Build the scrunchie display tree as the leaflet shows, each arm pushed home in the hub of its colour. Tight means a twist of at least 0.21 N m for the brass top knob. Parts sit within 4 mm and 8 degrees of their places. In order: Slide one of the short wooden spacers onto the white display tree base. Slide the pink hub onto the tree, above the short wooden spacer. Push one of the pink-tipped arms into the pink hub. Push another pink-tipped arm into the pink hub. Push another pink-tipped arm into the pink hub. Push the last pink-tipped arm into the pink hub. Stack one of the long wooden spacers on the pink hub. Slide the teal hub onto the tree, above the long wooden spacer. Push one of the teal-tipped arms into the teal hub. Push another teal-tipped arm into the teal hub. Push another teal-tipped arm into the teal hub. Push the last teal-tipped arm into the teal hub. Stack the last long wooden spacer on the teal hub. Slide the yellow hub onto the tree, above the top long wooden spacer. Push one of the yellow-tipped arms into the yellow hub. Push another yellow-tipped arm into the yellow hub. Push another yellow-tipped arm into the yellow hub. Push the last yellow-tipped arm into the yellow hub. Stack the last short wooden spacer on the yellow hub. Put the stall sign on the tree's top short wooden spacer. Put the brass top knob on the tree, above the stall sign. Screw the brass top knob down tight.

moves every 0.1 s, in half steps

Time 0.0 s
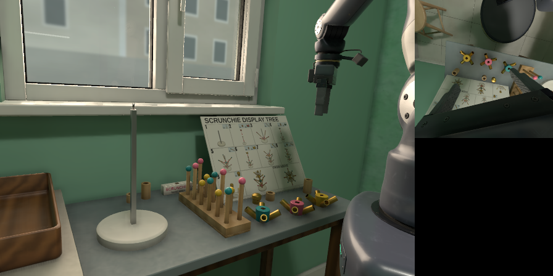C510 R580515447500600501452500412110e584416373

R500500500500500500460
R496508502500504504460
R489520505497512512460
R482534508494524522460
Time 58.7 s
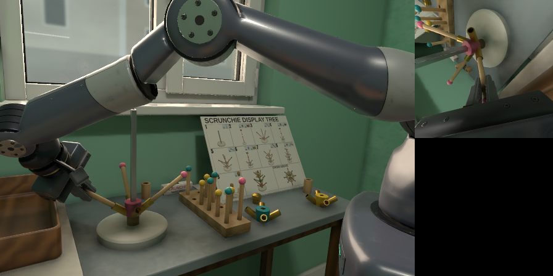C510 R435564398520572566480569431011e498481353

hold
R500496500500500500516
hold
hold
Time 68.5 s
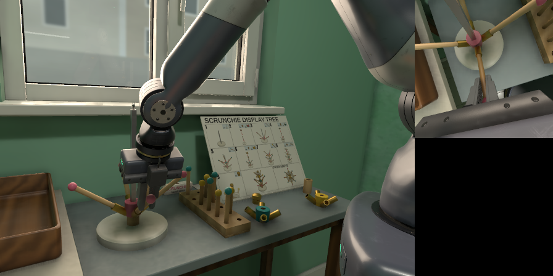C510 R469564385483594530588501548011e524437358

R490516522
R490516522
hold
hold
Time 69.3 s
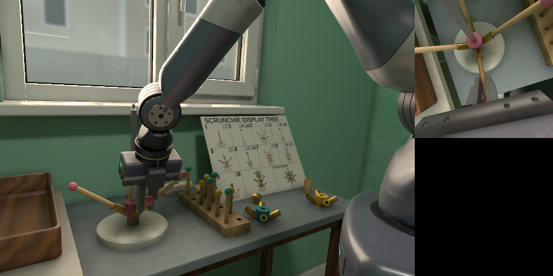C510 R468565387483594530588501548011e523439360

hold
hold
hold
R504498498500500500528
hold
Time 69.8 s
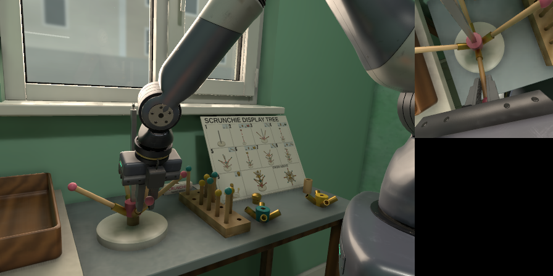C510 R469565387483594530588501548018e523439360

hold
hold
R501498502
hold
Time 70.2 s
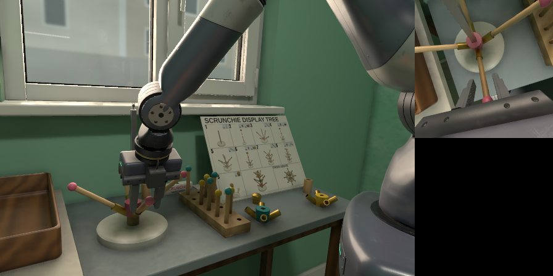C510 R469565387483594530588501548039e523438359

R500490504
R498474510
R499454527503500501500
R507436550505502502500
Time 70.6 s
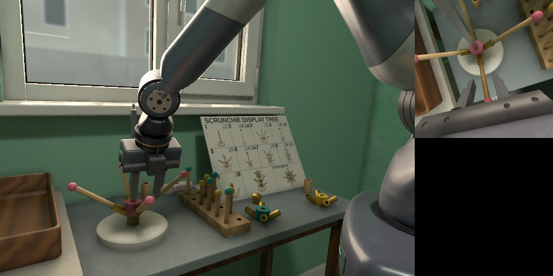C510 R468558391482593531588501548039e526436360

R520434574508504503500
R532442597511504504500
R532462613514504507500
R524478623517506508500
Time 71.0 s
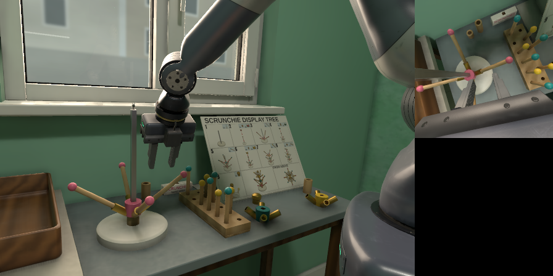C510 R474547412480590540589500545039e535430366

R510496627518506507500
R493514623521506508500
R478532617521506508500
R461546609519506509500
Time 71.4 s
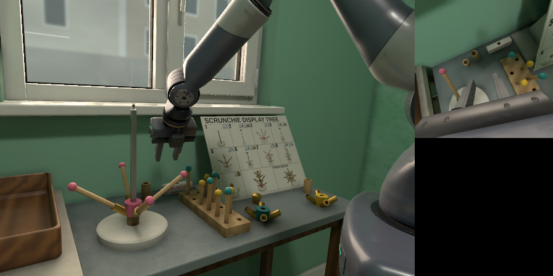C510 R471552439477582553591499541039e532437378

R448558600519506509500
R440566588517506510500
R438568573515504509500
R441568559514502507500
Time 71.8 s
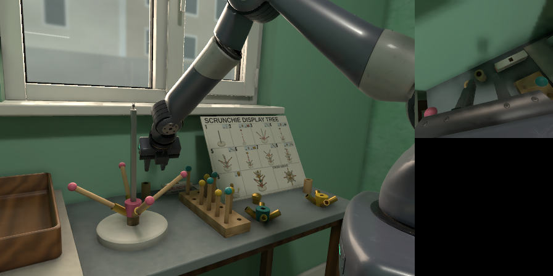C510 R459565457475574562593500537039e521456389

R452560541511502506500
R469546525
R485526511503500503500
R495510502
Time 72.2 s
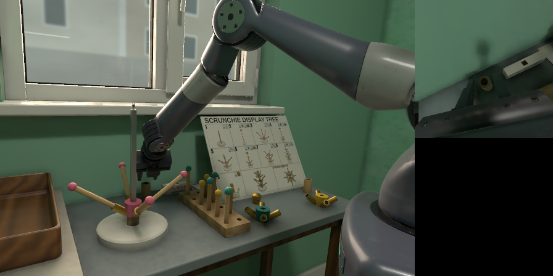C510 R453574462474571566593500537039e515469392

hold
hold
R502500499
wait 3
R501500497
hold
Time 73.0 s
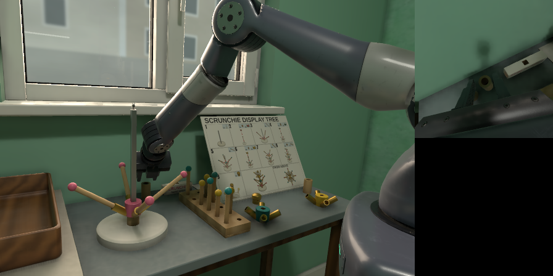C510 R453574462474570566593501537039e515470392

hold
hold
R499518507
R497538512
R497544512
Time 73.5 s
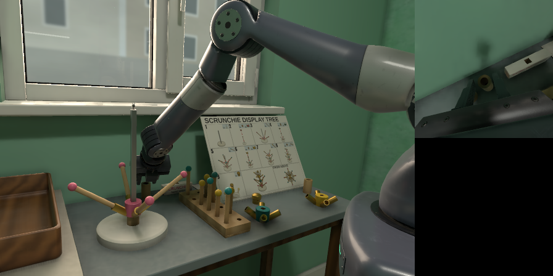C510 R452579463474571566593500537039e514474394

R498534510
R500520504
hold
hold
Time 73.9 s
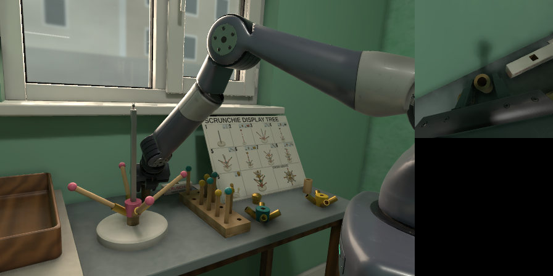C510 R452584464474571566593501537039e513478395

hold
hold
R500496500
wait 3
R502498499500500500461
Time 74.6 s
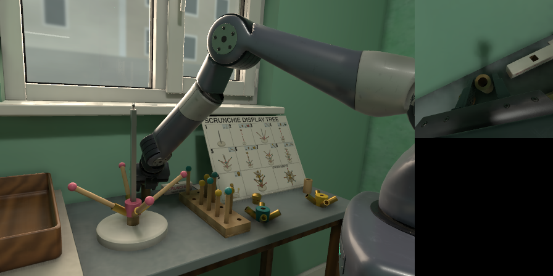C510 R451584464474571566593501537039e513478395

hold
hold
hold
hold
hold
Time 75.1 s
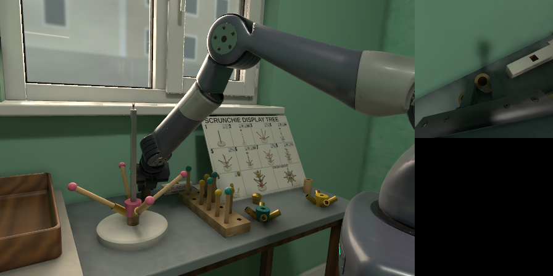C510 R451584464474571566593500537027e513478395

R502490499
R502478499
R507460497
R519442489500498500500
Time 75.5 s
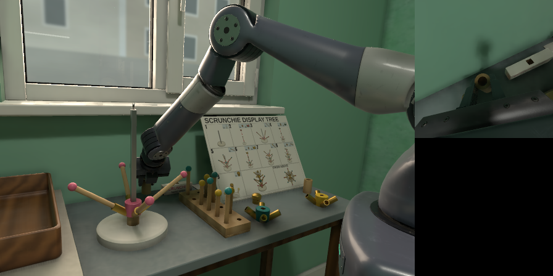C510 R452578464473570566593501537027e514474394

R531424482500496500500
R544410472498494501500
R553404461497492499500
R554404454499490498500
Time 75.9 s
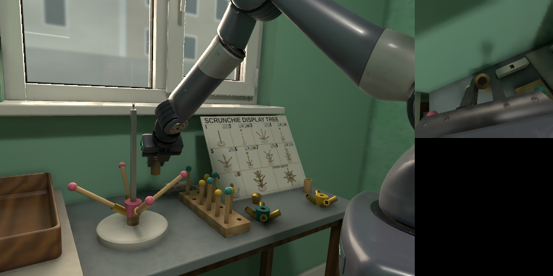C510 R461558457470571564591501542027e522455390

R549404448500490500500
R542406442500490500500
R535406436499490498500
R527408433499490498500
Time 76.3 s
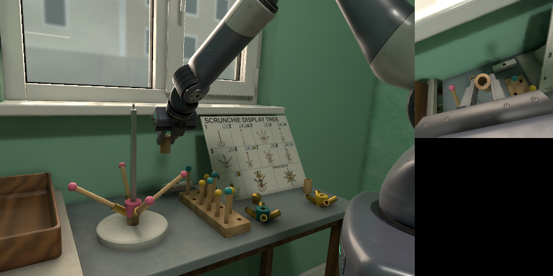C510 R470538444465571561587500549027e535435379

R520408428500488500500
R512408423500488500500
R502412420500490500500
R493414416500490500500
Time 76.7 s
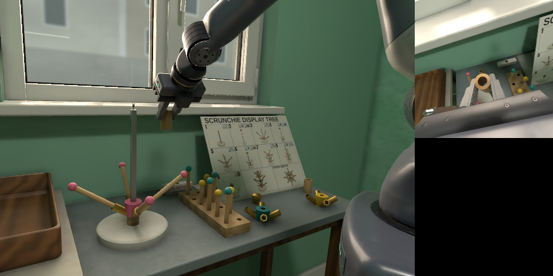C510 R472521430461571559583501555027e549422366

R485422412500490500500
R477426409500490500500
R474438411500490500500
R472452418498492501500
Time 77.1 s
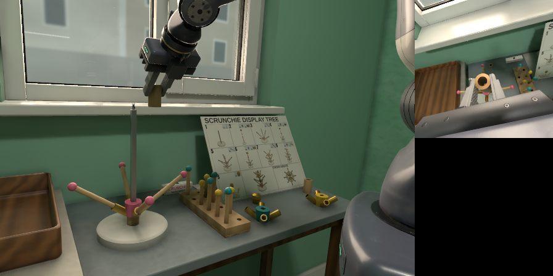C510 R468505410456570556579500561027e559416355

R477472434498496501500
R488488453500498500500
R497498473
hold
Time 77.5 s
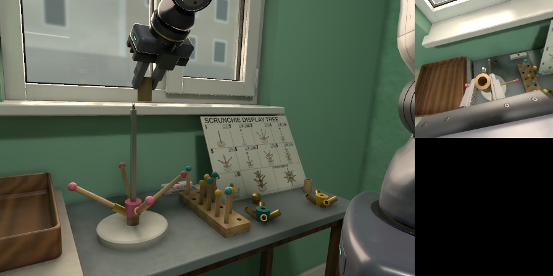C510 R464502399455571555578500563027e560416351

hold
R501500502
hold
hold
hold
R503500501
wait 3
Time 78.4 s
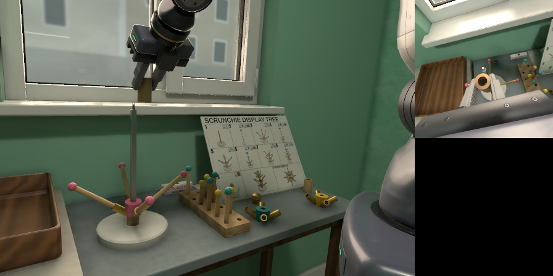C510 R464502399455571555578500563027e560416351

R488500518
R474500536
R467500545
R467500543
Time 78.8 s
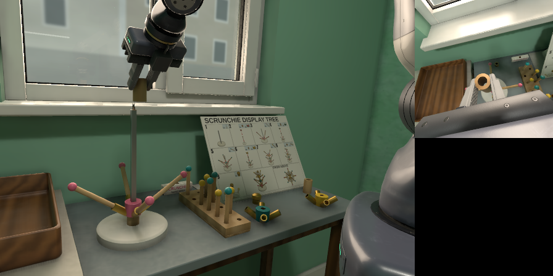C510 R460502405455571555578501563027e556417354

R475506533501500502500
R487510519
R497512508
R501516502
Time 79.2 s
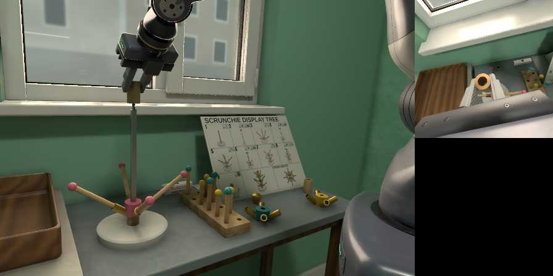C510 R456504410455570555578501563027e551419356

R502520499
R502520499
R502520499
R503526501
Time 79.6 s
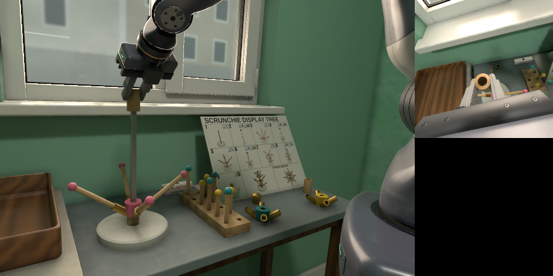C510 R455509410455570555578501563027e549420357

R503544501
R503564501
R502584499
R502596499
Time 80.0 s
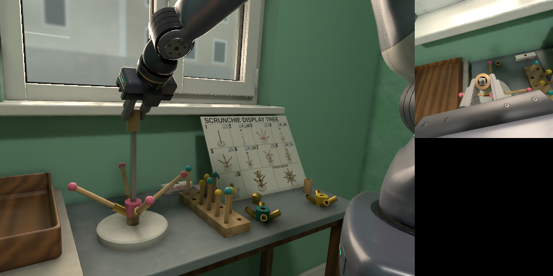C510 R456522410455570555578501563027e542424359

R503600501
R503600501
R502602499
R502600499
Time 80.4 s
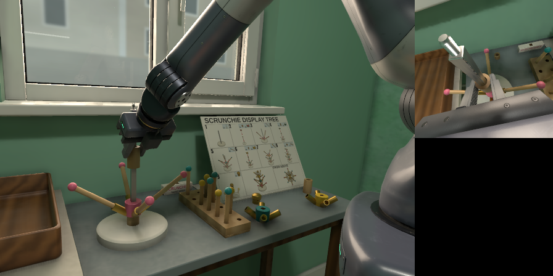C510 R456545410455570555578501563027e528434363

R502590499
R503580501
R503554501
R503530501
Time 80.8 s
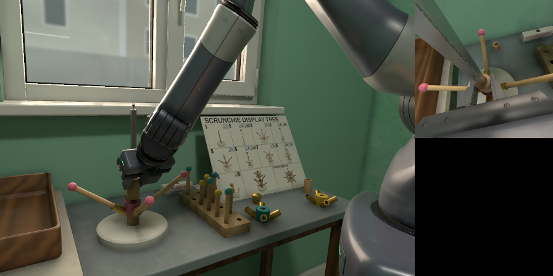C510 R456562410455570555578501563027e518445367

R502510499
hold
R500500500
hold
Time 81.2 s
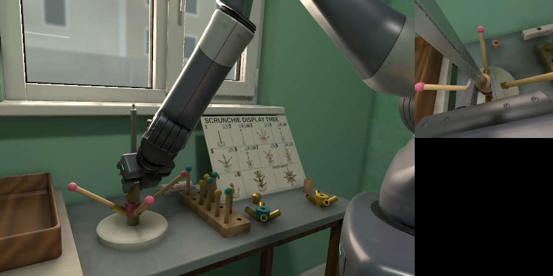C510 R456563410455570555578500563027e517446367

R501500502500500500531
hold
hold
R502498499
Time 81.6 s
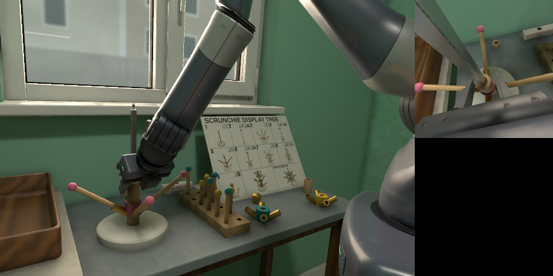C510 R455564410455570555578500563047e517447367

hold
hold
R504496498
R511484491
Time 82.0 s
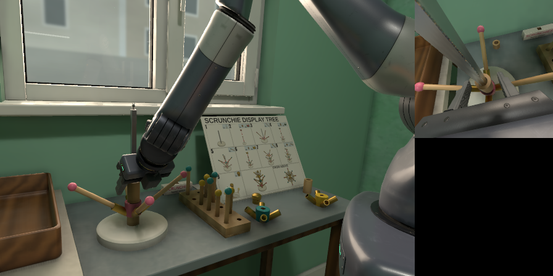C510 R456564410455570555578500563058e517446367

R520472480498502501500
R534458474495514504500
R549452476492530508500
R563454490488550512500
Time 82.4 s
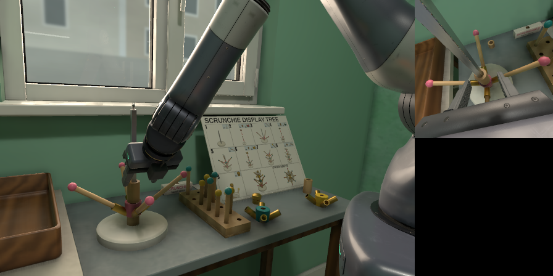C510 R462556405459571558584505554058e523439362

R571462508484566514500
R573474516483572516500
R572482519485576515500
R568488520485576515500
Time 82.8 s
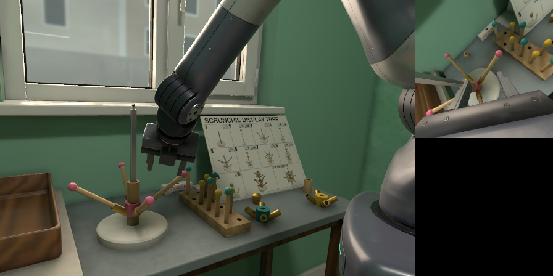C510 R477550407483575564598519504058e529433360

R564490520488574516500
R562494521489574516500
R559496520489574514500
R556498517489576514500
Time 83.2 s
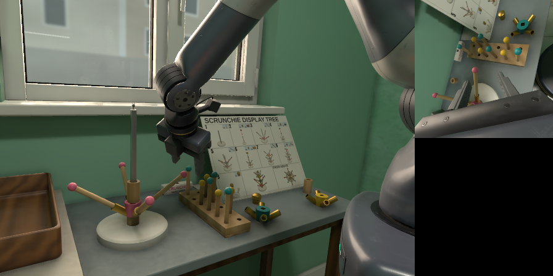C510 R490548412509580559582528450058e531432363

R555502515490576513500
R555504515490574513500
R552504514490574513500
R550506513491574510500
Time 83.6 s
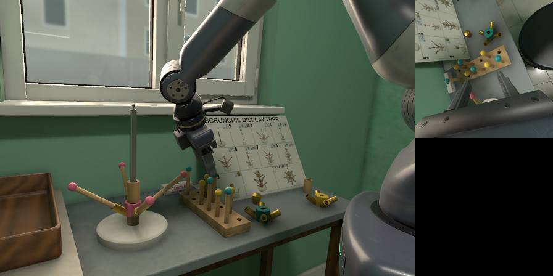C510 R502549415529586541539529413058e533433369

R547508512491576510500
R546508510491576510500
R546508510491574509500
R544510511491574509500
